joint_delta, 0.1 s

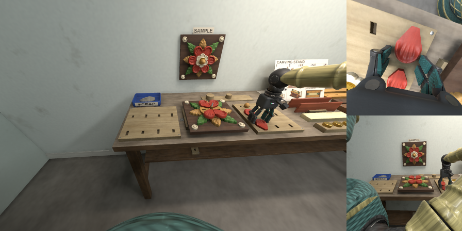R joints 137 38 36 98 -56 -69 15, 769 -286 -5, 0 -1 -100, -36 93 -1, 70. Torso joints 414. Camera 133 25 406, 76 24 -60, 30 -96 0

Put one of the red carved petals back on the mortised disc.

R499500499502499503501500
